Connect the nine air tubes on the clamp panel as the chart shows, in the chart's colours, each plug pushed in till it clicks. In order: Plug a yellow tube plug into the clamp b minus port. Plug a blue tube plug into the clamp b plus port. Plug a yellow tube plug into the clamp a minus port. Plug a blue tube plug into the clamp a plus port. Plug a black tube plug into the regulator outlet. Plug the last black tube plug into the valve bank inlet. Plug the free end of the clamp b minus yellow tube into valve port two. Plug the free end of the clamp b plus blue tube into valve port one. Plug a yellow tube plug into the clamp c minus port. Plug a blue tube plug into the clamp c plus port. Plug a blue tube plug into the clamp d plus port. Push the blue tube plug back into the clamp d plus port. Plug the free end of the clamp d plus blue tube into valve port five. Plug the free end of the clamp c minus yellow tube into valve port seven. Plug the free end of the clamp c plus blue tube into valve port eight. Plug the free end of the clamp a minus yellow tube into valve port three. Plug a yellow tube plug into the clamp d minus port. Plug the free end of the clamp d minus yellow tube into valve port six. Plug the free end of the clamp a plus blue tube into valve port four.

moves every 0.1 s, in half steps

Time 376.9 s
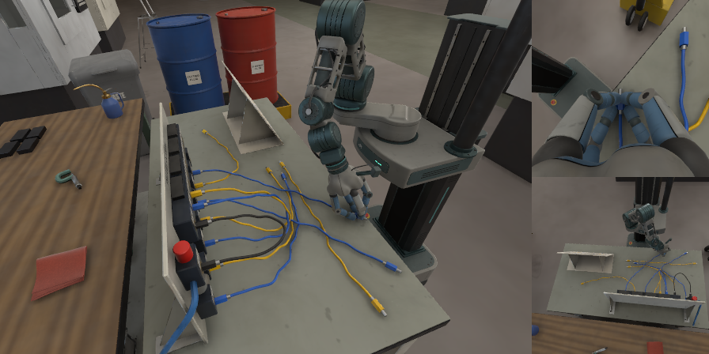C540 R562652383542587474410535473013t500489658i512500658m500521657r479500657e545534433

R500500500i494500499
Rt500506497i491500495m500492497r508500497
R500498500
Rt500507496i490500494m500491497r508500497
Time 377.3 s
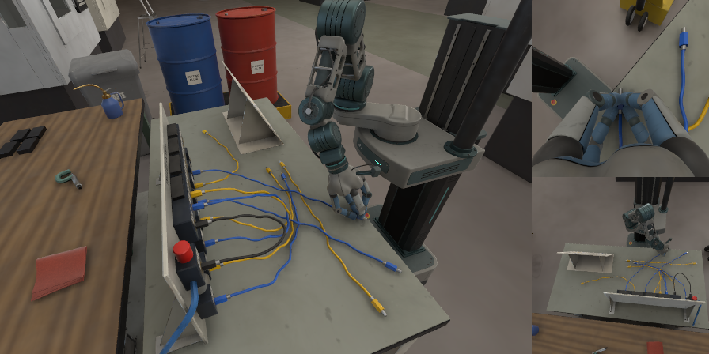C540 R562652383542587474410535473007t500491658i511500658m500517656r483500656e545534433

R500494500
R500490500i490500495m500496498
R500482500
R500474500
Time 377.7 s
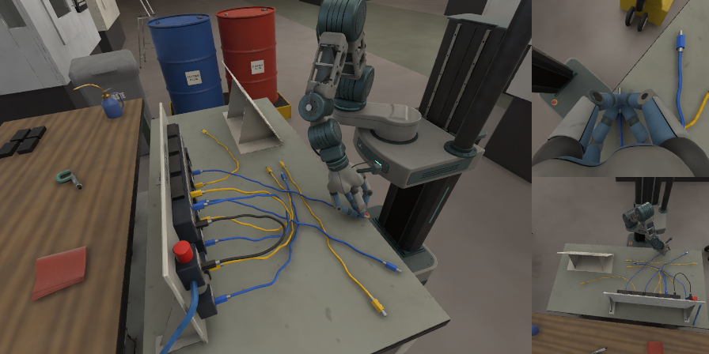C540 R562649383542587474410535473006t500491658i511500658m500516656r484500656e546533434

R500470500
R500470500
R500480500
hold
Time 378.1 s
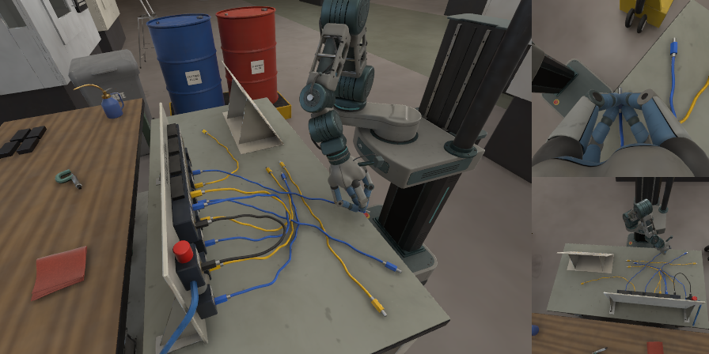C540 R562644383542587473410535473006t500491658i511500658m500516656r484500656e548530438

hold
hold
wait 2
R489484506500510500500
R477466514498522498500
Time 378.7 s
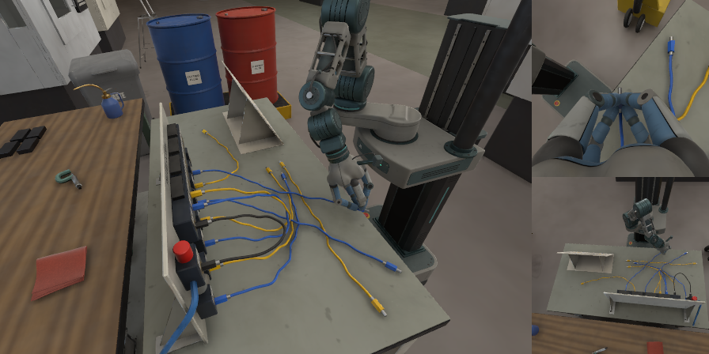C540 R561642384541587472409535477006t500491658i511500658m500516656r484500656e548529439

R465460521496532497500
R460462524496536497500
R455464521496538497500
R452464523496538497500
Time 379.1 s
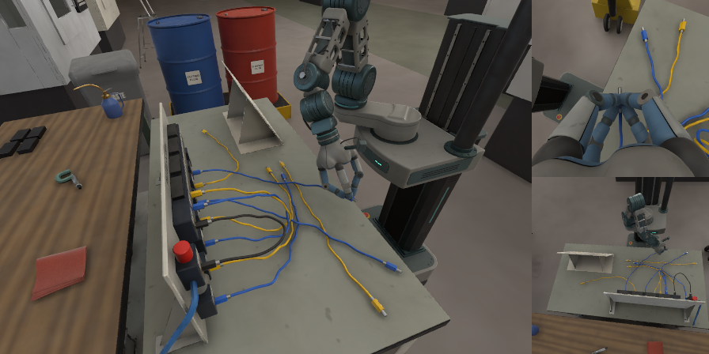C540 R552634388533585459407537501006t500491658i511500658m500516656r484500656e552525451

R450466522496538497500
R451466520496538497500
R449466518496538497500
R447468518496538497500
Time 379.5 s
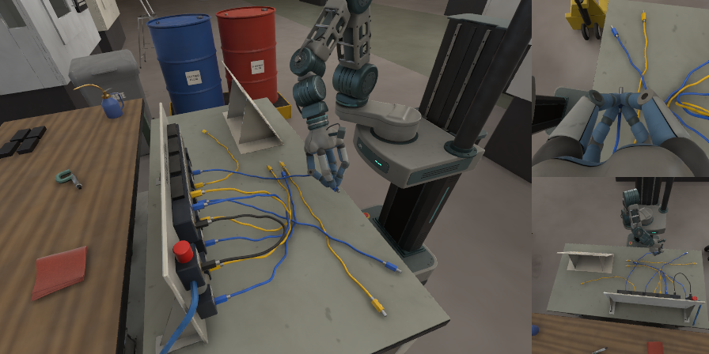C540 R541627392522583449412539525006t500491658i511500658m500516656r484500656e556522461

R445470517496538499500r504500498
R443470517496540499500i489500495m500495498r505500498
R444470515496540499500t500508496i488500494m500494497r506500497
R442470514496538499500i486500493m500492497r507500497
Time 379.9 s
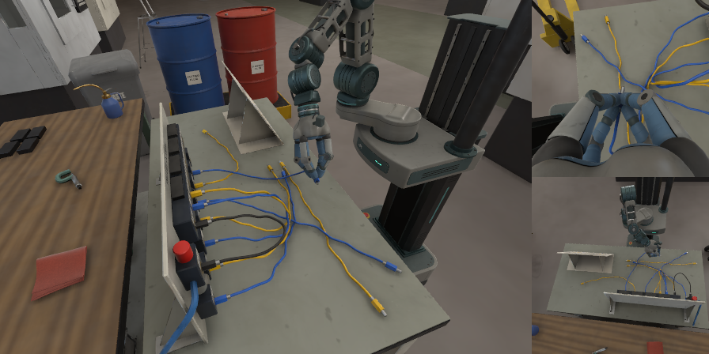C540 R529620395508581443423541548005t500491658i510500658m500516656r485500655e561521468

R440472512496538501500t500509495i485500492m500491496r508500496
R438474512498538502500t500510494i484500491m500491495r509500496e516498522
R436474511496538501500t500511494i483500490m500490494r510500495
R436474511496538501500t500511494i482500490m500488494r511500495
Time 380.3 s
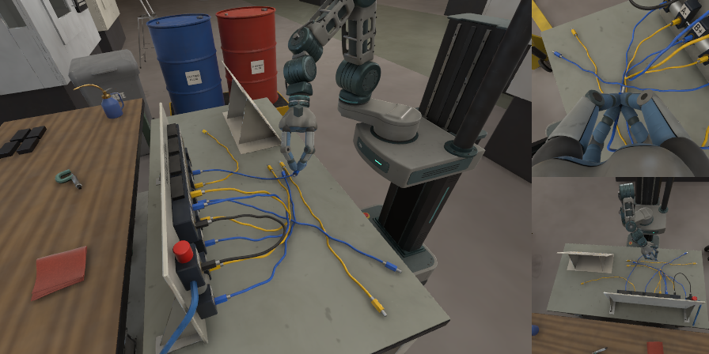C540 R515615398491580440439543566005t500492657i510500658m500515656r486500655e564520472

R433478508496540501500t500512493i481500489m500487493r512500494
R432478504496540501500t500513493i480500488m500486492r513500493
R431478506495540503500t500513492i479500487m500485491r514500492
R431480506497538504500t500514492i478500486m500484491r515500492
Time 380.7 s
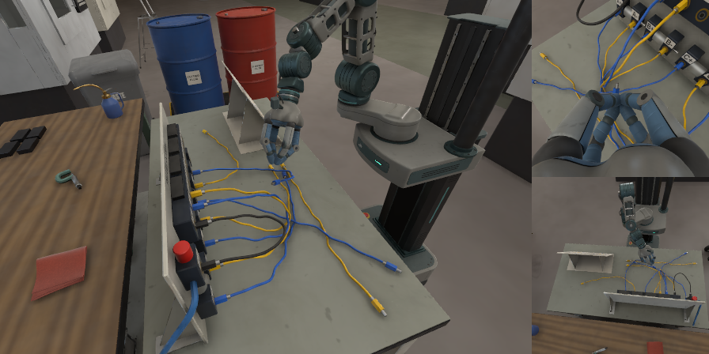C540 R500610399474578443460545580000t500492657i510500658m500510653r488500654e565520472

R428482503497538504500t500515491i476500485m500488493r514500492
R426482503497538504500t500503501i496500500m500505505r498500504
R426482503497540504500m500504505
R424482500497540504500i495500499m500502504r500500503
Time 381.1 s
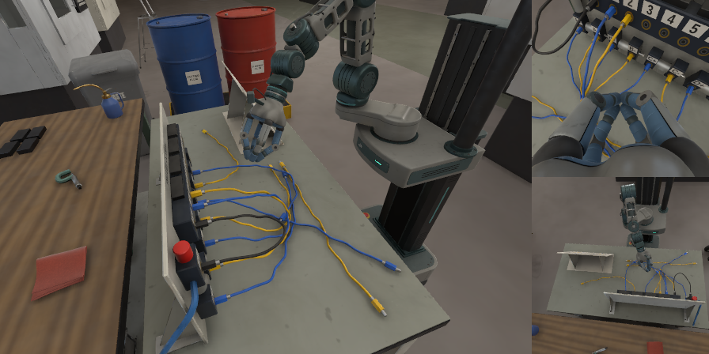C540 R484606400457576451483546587004t500491660i512500660m500513657r486500658e562520469

R423484498497540504500t500504498m500498501r505500500
R421486498497540504500m500495500r506500499
R421486498499538506500m500495500r507500499
R419486495499538506500m500494500r507500499
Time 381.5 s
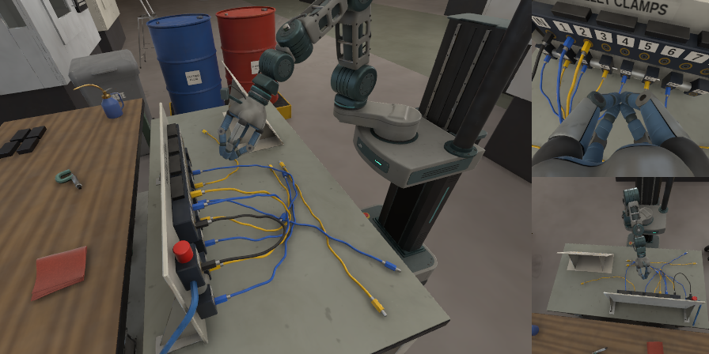C540 R467603400444574463506548588002t500490660i512500660m500511659r488500659e557521461

R417488495499538506500t500508496i488500494m500492496r509500496
R422490494499536504500t500514492i478500488m500483490r518500489
R444502494499526504500t500519488i472500482m500477484r525500483
R468512497501516504500t500525483i463500472m500468476r534500475
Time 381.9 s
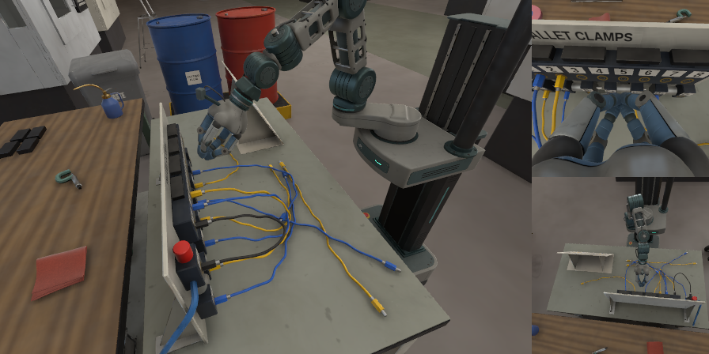C540 R453602399436573476524549584000t500492659i510500660m500509657r490500658e549523451

R486514499502508502500t500529479i457500465m500463469r539500468
R492510498500504500500m500463470
Ri458500466
R498502500t500528480r538500469
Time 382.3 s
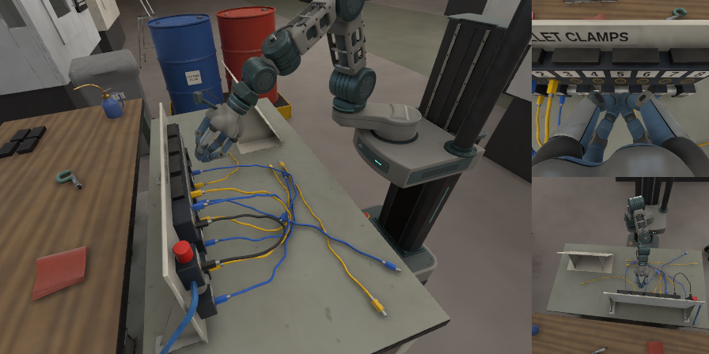C540 R451604399435573478526549583000t500492658i510500659m500508657r490500658e547524449

hold
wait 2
R533504507500494500500t500524482i463500470m500468474r534500473
R569508512500486500500t500507493i482500485m500486488r516500487
R596510518500480500500t500489498i507500496m500509498r492500497
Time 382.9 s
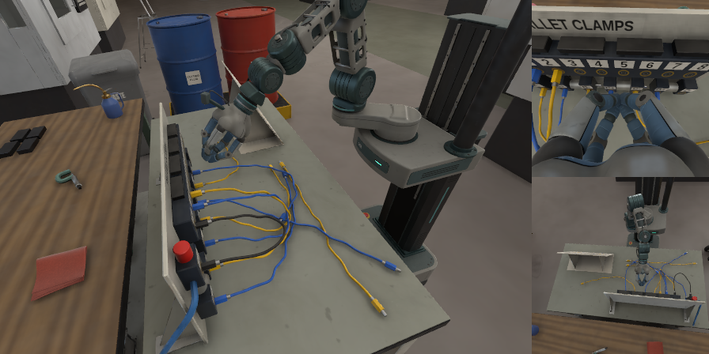C540 R458605400436572475522549584000t500491658i510500659m500509657r490500657e551522452

R605514518500476498500t500484500i516500499m500517501r484500500
R609522515500474498500t500484501m500516502
R610526513500472498500i511500501
R610530511503470496500
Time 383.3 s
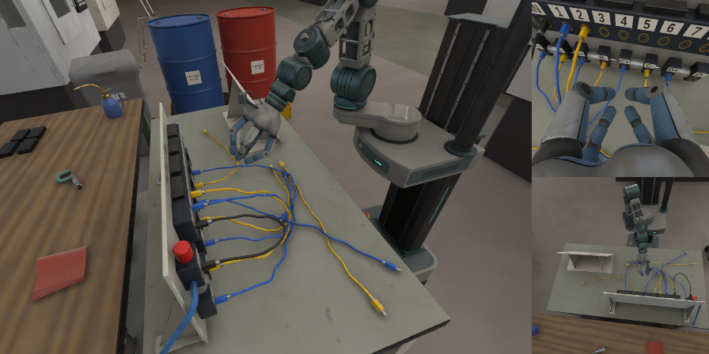C540 R480609403441572464507549587031t500475657i524500657m500525657r475500657e563519464

R609534509503468496500e538500553
R606540502501466496500e529502547
R604542499501464496500e522504533
R598550492500464498500e514506513
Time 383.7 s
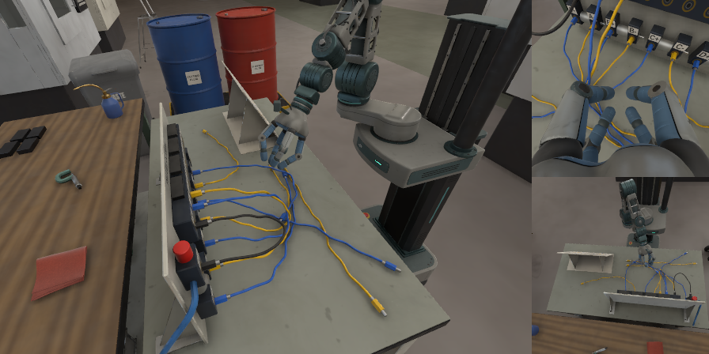C540 R503617404452574452486548587034t500474657i526500657m500526657r474500657e570519473

R586558487500466498500e501510496
R557558490500474498500e489514483
R528552494500486498500e481520475
R509536496500494498500e485516483
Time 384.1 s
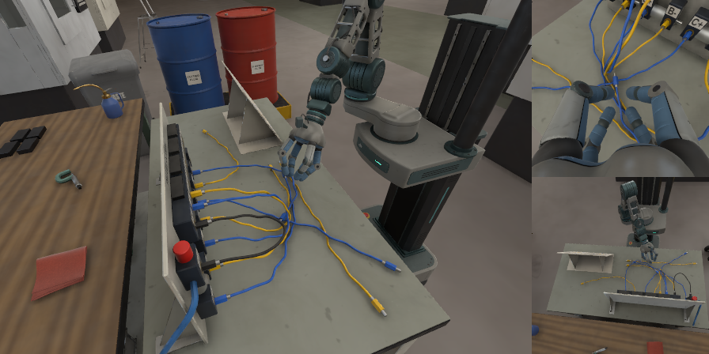C540 R516628402461574445471547583034t500474657i526500657m500526657r474500657e569522470

R504518499e492512490
R502508500e498506498
Re502502500
hold
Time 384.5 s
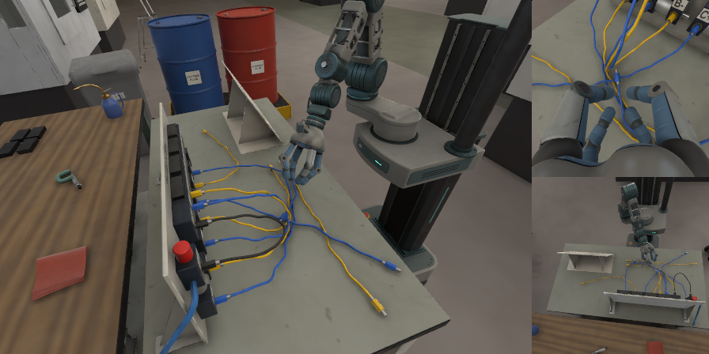C540 R516631402462574445471547583034t500474657i526500657m500526657r474500657e568524469

hold
hold
R500502500
hold
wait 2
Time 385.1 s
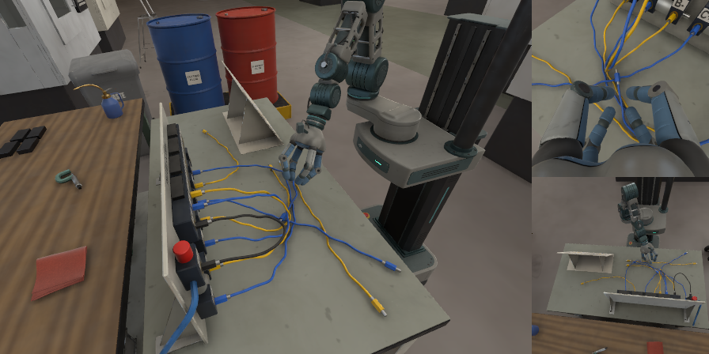C540 R516631402462574445471547583034t500474657i526500657m500526657r474500657e568524469

R491522484502492498500t500502500i496500499m500496499r504500499
R480546467505486497500t500510496i484500493m500484493r516500493
R472562457505484497500t500503499i495500498m500494498r506500498
R473560455505484497500t500511495i484500492m500484492r516500492
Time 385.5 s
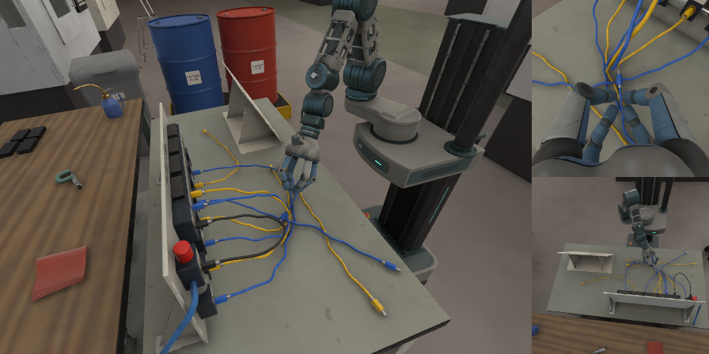C540 R513639396468576444465545582018t500480655i517500654m500517654r484500654e559528462

R479548463t500500501i500500501m500500501r500500501
R482534468502494498500t500507497i490500495m500490495r510500495
R487522475t500496502i505500503m500504503r495500503
R488514477t500494503i510500505m500510505r489500505
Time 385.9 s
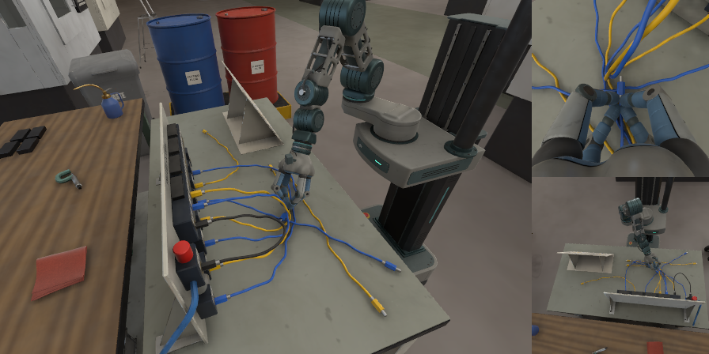C540 R509647389473578444461544581009t500484654i512500652m500512652r488500652e550534454

R488508477
R488504477
R488502477
R490502480
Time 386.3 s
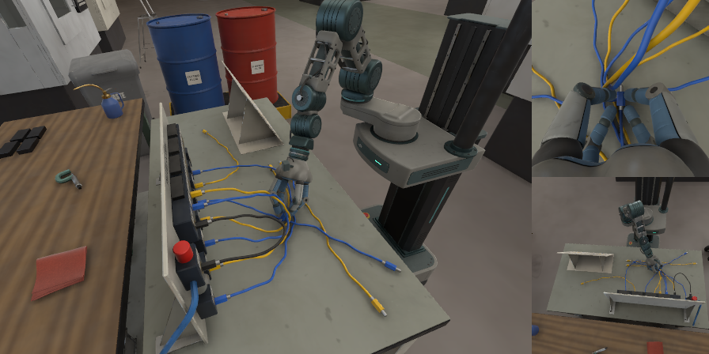C540 R507649384472578444461544581025t500478657i522500657m500522657r478500657e548536450

R494502489
hold
hold
hold
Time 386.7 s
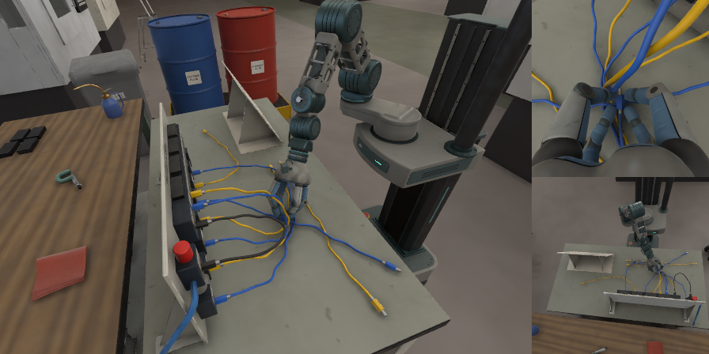C540 R506649383472578444461544581026t500478657i522500657m500522657r477500657e547537449

hold
hold
Rt500499501
hold
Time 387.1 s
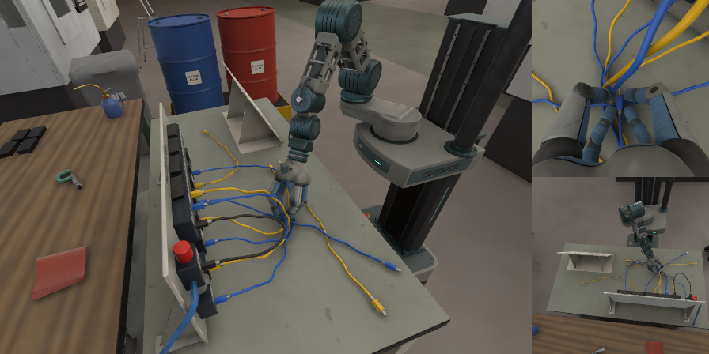C540 R506649383472578444461544581026t500477657i522500657m500522657r477500657e547537449

hold
Rt500501500m500499500r501500500
Rt500506499i496500500m500496500r504500500
R498502500
